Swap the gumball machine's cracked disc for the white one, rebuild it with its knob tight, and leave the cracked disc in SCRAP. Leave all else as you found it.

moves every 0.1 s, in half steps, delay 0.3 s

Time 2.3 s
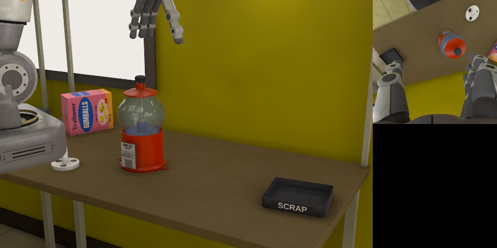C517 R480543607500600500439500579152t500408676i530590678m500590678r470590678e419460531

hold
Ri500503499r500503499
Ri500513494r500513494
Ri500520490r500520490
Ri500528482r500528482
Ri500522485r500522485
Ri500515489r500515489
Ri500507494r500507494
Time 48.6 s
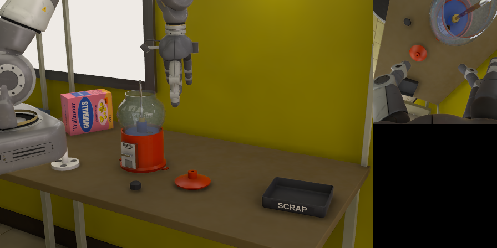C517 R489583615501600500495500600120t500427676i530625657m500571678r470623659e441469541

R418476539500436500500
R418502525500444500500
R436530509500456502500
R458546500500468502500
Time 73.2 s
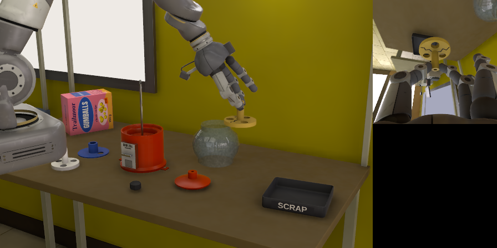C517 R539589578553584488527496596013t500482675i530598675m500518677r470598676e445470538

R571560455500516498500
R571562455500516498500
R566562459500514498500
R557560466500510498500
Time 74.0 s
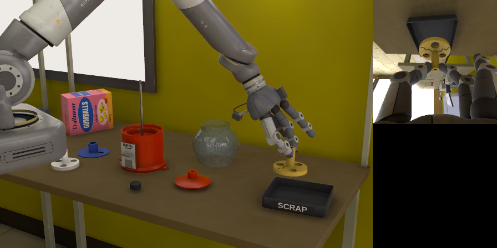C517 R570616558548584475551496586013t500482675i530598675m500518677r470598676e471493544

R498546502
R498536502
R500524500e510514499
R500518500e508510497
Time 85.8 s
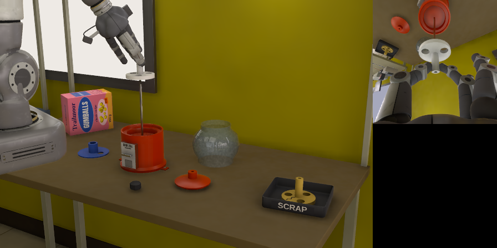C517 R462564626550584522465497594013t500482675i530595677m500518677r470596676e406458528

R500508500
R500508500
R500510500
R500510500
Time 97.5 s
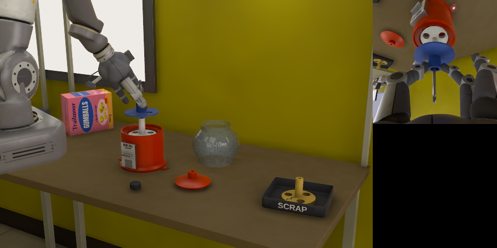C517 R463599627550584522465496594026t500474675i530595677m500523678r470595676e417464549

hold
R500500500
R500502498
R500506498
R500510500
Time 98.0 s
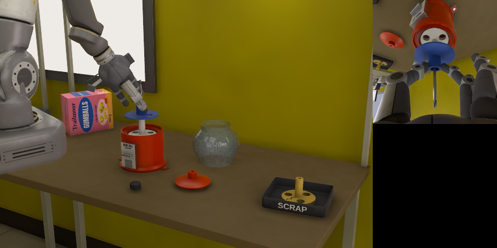C517 R463599626550584522465496593026t500474675i530595677m500523678r470595676e417465550

R500512500
R500510500
R498510500
R498510500
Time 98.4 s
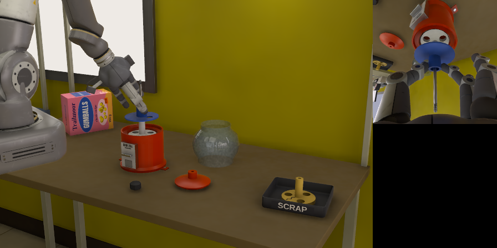C517 R463601626550584522465496594026t500474675i530595677m500523678r470595676e417465551

R500510500
R500510500
R500510498
R500510498
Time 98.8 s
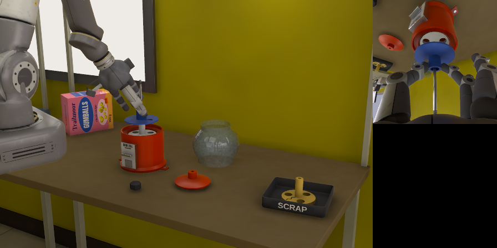C517 R463604626550584522465496593026t500474675i530595677m500523678r470595676e418466553

R500510500
R500512500
R500512500
R500510500
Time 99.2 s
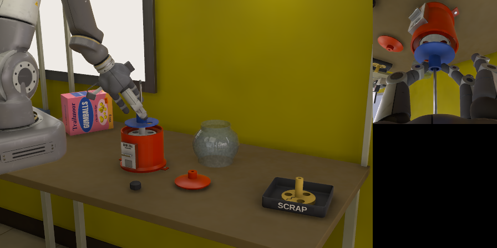C517 R462606626550584522465496593026t500474675i530595677m500523678r470595676e419467555

R500510500
R500510500
R500510500
R500510500
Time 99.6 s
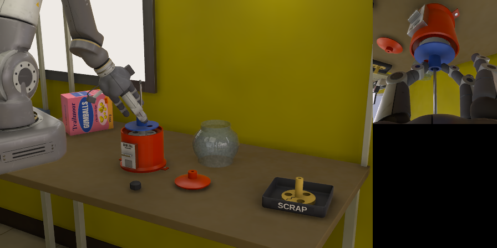C517 R463609626550584522465496593026t500474675i530595677m500523678r470595676e419468557

R500510500
R500510500
R500510498
R500510498
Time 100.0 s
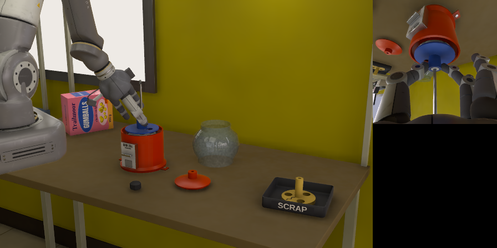C517 R463611626550584522465496593026t500474675i530595677m500523678r470595676e420470559

R500510500
R500510500
R500508500
R500508498500500502500
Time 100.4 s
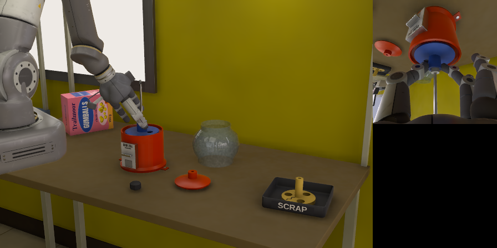C517 R463613626550584522465496594025t500474675i530595677m500523678r470595676e421471561

hold
hold
R500500500500500500500
hold
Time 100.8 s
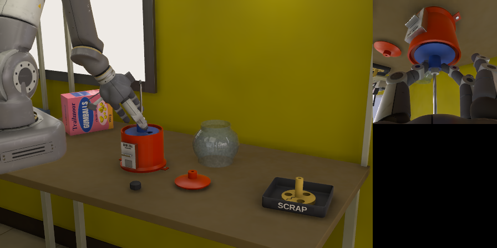C517 R463614626550584523465496593025t500475675i530595677m500523678r470595676e421471561

hold
hold
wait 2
Rt500513495m500479492r500499500
Rt500505499m500492498
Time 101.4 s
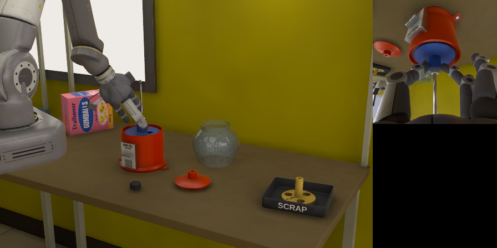C517 R463613626550584523465496593029t500473676i530595677m500525678r470596676e421471561

Rt500499500m500501500r500501500
Rt500498500m500502500r500501500
Rt500497500m500503500
R498500498t500496500m500503500
R493486495t500488500i500514493m500512500r500513493
R483470492t500481500i500519489m500519500r500520488
R473454488t500475500i500522486m500524500r500520487
R468442485498500502500t500472500i500515489m500526500r500514490
R471426488497498506500t500472500i500512491m500527500r500511491
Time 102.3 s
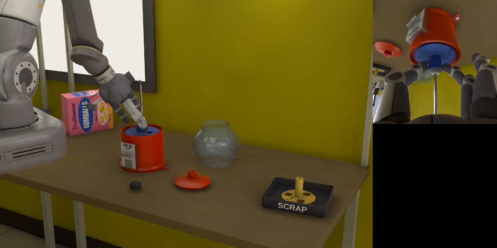C517 R461611626550584523465496593043t500466676i530601674m500532678r470602673e419469558

R481412493495496507500t500479500i500508494m500520500r500508494
R498408500495494509500
R509410505494494511500r500503498
R525416510492492513500
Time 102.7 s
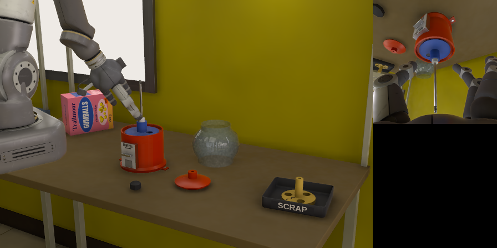C517 R455597623548585523463496593104t500436676i530621660m500564679r470621660e413462542

R543422512492492515500i500501499
R563436515492492515500
R583456516490490517500
R598478518490488517500
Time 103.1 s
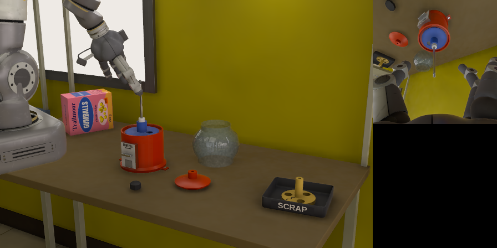C517 R458578624539590521458497591119t500428676i530624658m500571679r470624658e410459531

R604502519490488517500r500502498
R603522516490488517500
R599536514490488517500
R595544513488490514500
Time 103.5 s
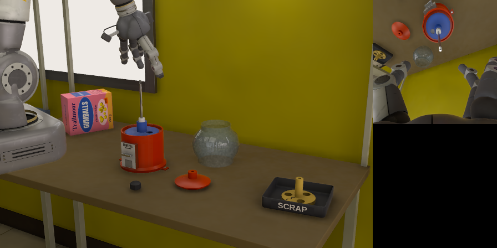C517 R476570628526595517451498587120t500428676i530623658m500571678r470623658e421462538

R591552513488490512500
R587558512490490513500
R583562510490490513500
R576562508493492509500
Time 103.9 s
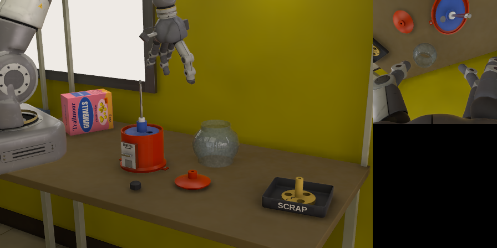C517 R497578631512599509444499583120t500427676i530623658m500571678r470623659e442473550

R563560509495494507500
R552552507495496505500
R540546504496496501500
R524542501498498500500
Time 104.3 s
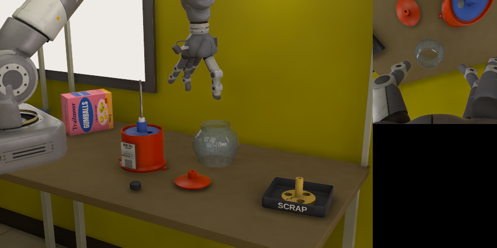C517 R515592633502600502439500579120t500427676i530623658m500571678r470623659e458489559

R508542501
R502540500
R500532500
R498522500
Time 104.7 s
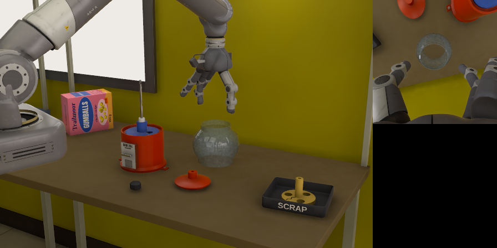C517 R522602633500600499437500578120t500427676i530623658m500571678r470623659e464498563

R500510500
hold
hold
R500510500
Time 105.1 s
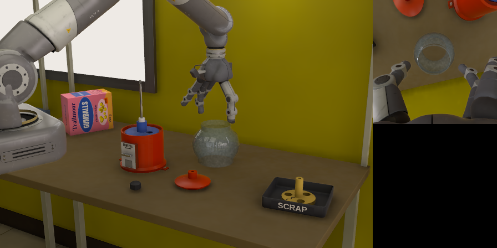C517 R522609633500600500437500578120t500427676i530623658m500571678r470623659e465500564

R498522502
R500530502
R500530500
R500526500
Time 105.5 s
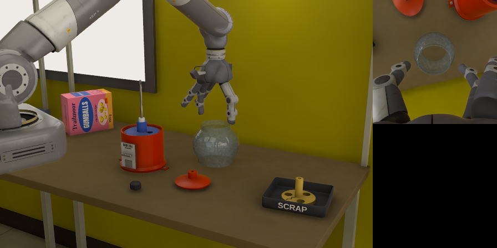C517 R522611633500600500437500578120t500427676i530623658m500571678r470623659e465501564

R500518500
hold
R498502500
R500500500
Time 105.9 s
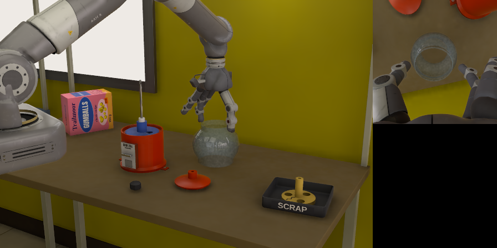C517 R522617634500600500437500578120t500427676i530623658m500571678r470623659e467503565

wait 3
Rt500505500m500496500r500502498
hold
hold
Rm500496500
Rm500496500
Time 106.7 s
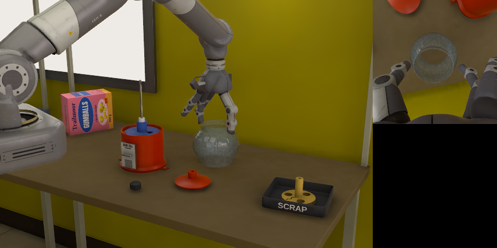C517 R522617634500600500437500578117t500429676i530623658m500569678r470623659e467503565

Rt500502500m500496500
Rt500503500m500496500
Rt500504500m500496500
Rm500496500
Rt500503500m500496500
Rt500503500m500496500
Rt500503500m500496500
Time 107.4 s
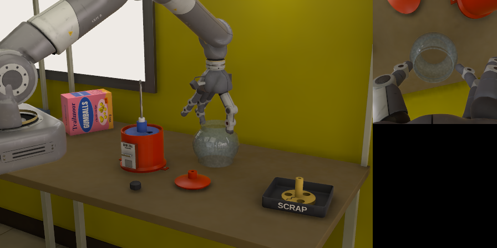C517 R522617634500600500437500578102t500435676i530623658m500560678r470622659e467503565

Rt500504500m500496500
Rt500504500m500495500
Rt500504500m500495500
Rt500503500i500501499m500495500
Rt500512500i500498501m500482498r500499500
Rt500520499i500494505m500469495r500496504
R500490500t500523498i500492506m500466494r500493506
R500474500t500526498i500493505m500464494r500493505
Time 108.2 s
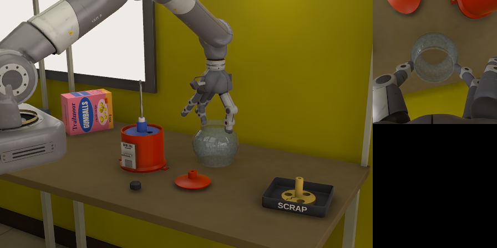C517 R522617634500600500437500578093t500438676i530623659m500555678r470622660e467503565

R498452500i500495503r500493505
R496432499500498500500i500499501r500493505
R490416499i500501499r500493505
R482404498
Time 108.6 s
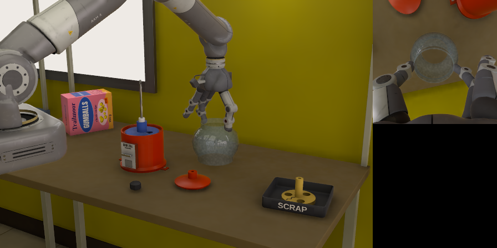C517 R522614634500600500437500578090t500440676i530609670m500553678r470613666e465501564

R472400498500498502500r500498501
R466400499
R460404496500498502500
R452404495500496500500i500505497r500498501
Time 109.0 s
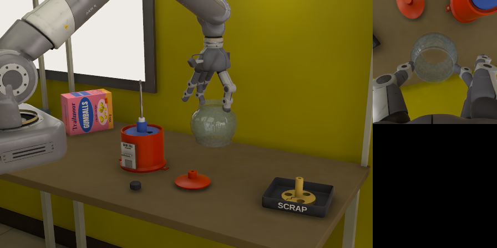C517 R519594633500600500436500577090t500440676i530604673m500553678r470606671e459491560

R446406495r500496502
R442410496498498502500
R438414495498496502500r500496502
R434416495r500496502
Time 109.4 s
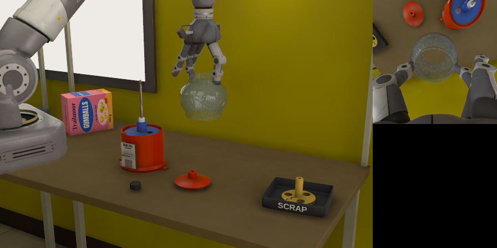C517 R510573633501600501434500575090t500440676i530604673m500553678r470606671e450480555

R428420492500496502500
R424426492r500496502
R420438491498498502500
R414452492498498502500
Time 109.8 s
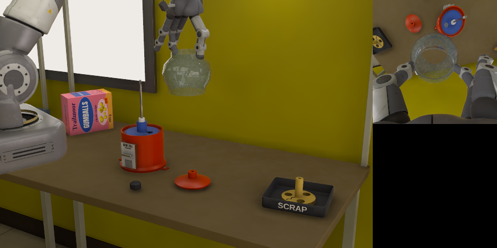C517 R496554632500600501433500574090t500440676i530608671m500553678r470601674e439471549

R416476492500496502500
R427506490
R441540490
R454572494500498502500
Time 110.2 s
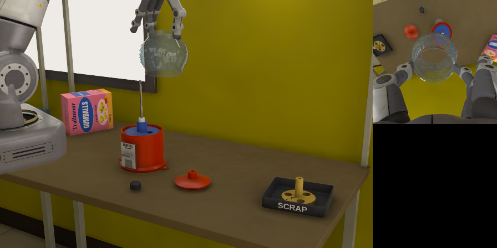C517 R477542630500600501431499572090t500440676i530608671m500553678r470598675e428465543

R468592496
R482600496500498500500
R490600497500498500500
R494592499500498500500
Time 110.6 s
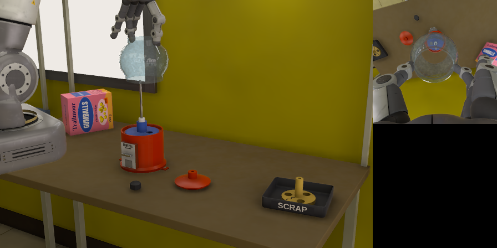C517 R465553628499600501430499571090t500440676i530608671m500553678r470598675e424463541

R498580500
R500566500
R500552498
R500538498
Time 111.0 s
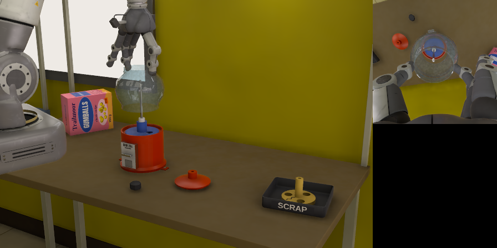C517 R463574628499600500429500570090t500440676i530608671m500553678r470598675e428466545

R500522500
hold
hold
hold
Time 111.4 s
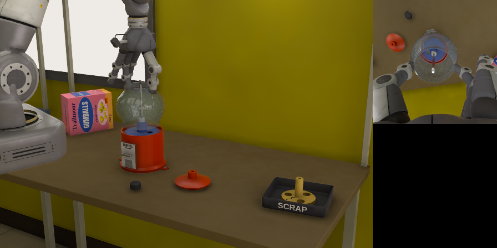C517 R463585628499600500429499570090t500440676i530608671m500553678r470598675e431468548

hold
R500500498
R503502496
R505504497
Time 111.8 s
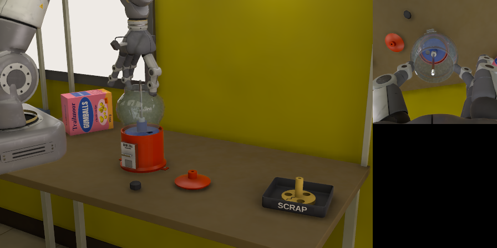C517 R463586628499600500429499570090t500440676i530608671m500553678r470598675e431468548

R504506499
R502508500
R500510500
R500510500
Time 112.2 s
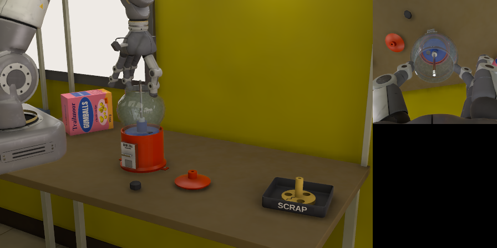C517 R464587627499600500429499570090t500440676i530608671m500553678r470598675e431468548

R500508498
R500508498
R500510500
R500510500
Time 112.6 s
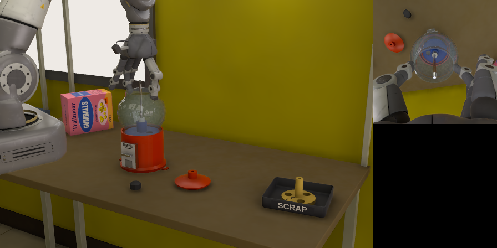C517 R464589627499600500429499570090t500440676i530608671m500553678r470598675e432468549

R500508500
R500512500
hold
R500500500
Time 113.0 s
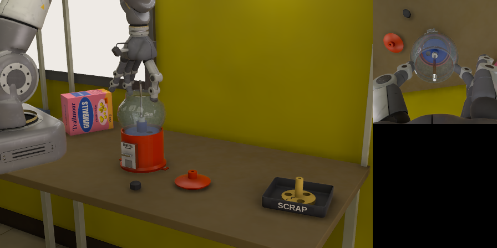C517 R464590627500600500429500570090t500441676i530608671m500554678r470598675e432469549

hold
hold
hold
hold
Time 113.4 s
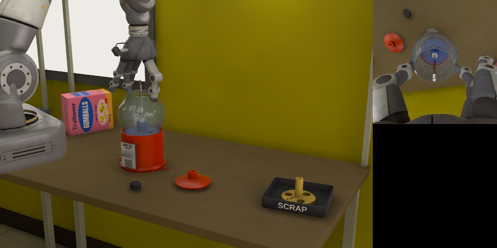C517 R464590627500600500429500570090t500441676i530608671m500554678r470598675e432469549

hold
R500500500500500500500
hold
hold
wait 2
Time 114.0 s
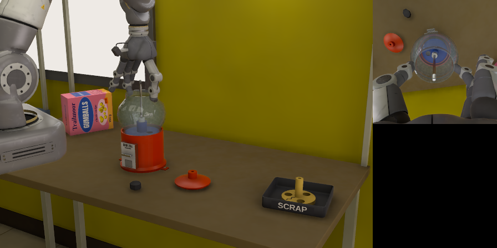C517 R464590627500600500429500570090t500441676i530608671m500554678r470598675e432469549

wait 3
R500500498t500521499m500468495r500499500
R500502498502498502500t500509500m500486499
R500502498t500499500m500501500r500501500
R500502498500500500500t500498500m500502500r500501500
Rt500497500m500502500
Rt500496500m500502500
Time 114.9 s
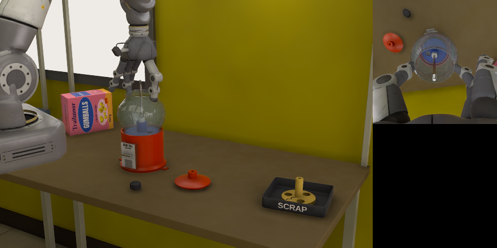C517 R464590627499600501428499569092t500440676i530608671m500556678r470597676e432469549

Rt500489500i500507495m500511500r500511494
Rt500486500m500516500r500519488
Rt500489500i500513490m500513500r500519487
Rt500494500r500516488
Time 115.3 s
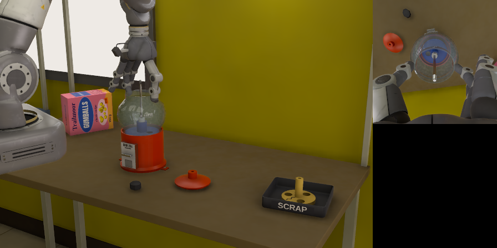C517 R464590627499600501428499570101t500436676i530609670m500560678r470600675e432469549

Rt500498500i500509492r500510492
Rr500507495
Ri500504496
R500498500t500507500m500496500r500502498
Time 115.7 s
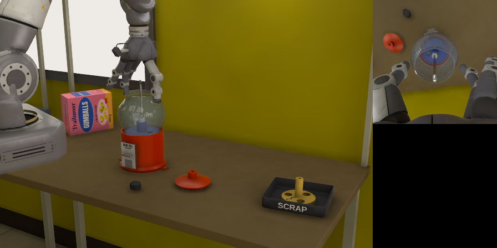C517 R464590627499600501428499570123t500426676i530621661m500572678r470621660e432469549

R500482500t500513500m500488500
R500466500500502500500t500512500m500488500
R504456501500506500500m500488500
R510454501500512500500t500504500m500488500
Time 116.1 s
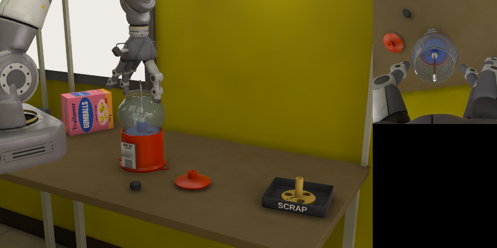C517 R464589627499600500428499570114t500431676i530620661m500568678r470623659e432468549

R528456504500522500500t500504500m500488500
R546462504500530500500t500506500m500488500
R561476498500534502500t500508500m500488500
R568490487498536500500t500509500m500488500
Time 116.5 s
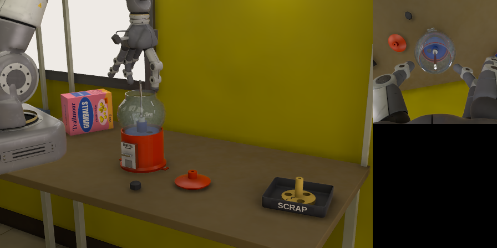C517 R467579627500600501436499576092t500438676i530620661m500553678r470622660e430467546

R568504475498536500500t500509500m500488500
R563516466500536500500t500510500m500489500
R556528457500536500500t500511500m500495500
R551534451500534498500t500512500m500495500
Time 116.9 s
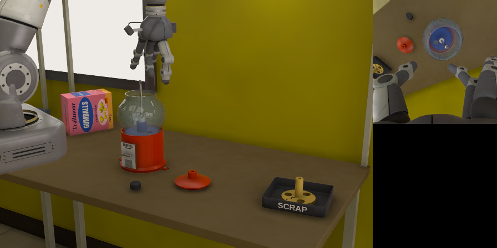C517 R481576625500600500458500591069t500447676i530620661m500539678r470622660e434468547

R546542446500534498500t500512500
R541548441500536500500t500503500m500499500
R537556437500536500500t500505499i500503497m500490498r500501499
R531562434500534498500t500504500i500505496m500499500r500503497
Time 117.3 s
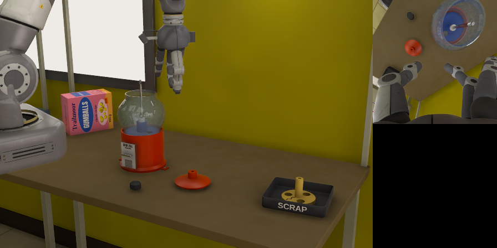C517 R492584614500600500485500599050t500459676i530620661m500532678r470622660e437469546

R525570433500532498500t500505500m500501500
R523574435500530500500t500501500m500502500
R519580438500528500500t500503500i500504496m500502500r500505496
R516584444498524500500
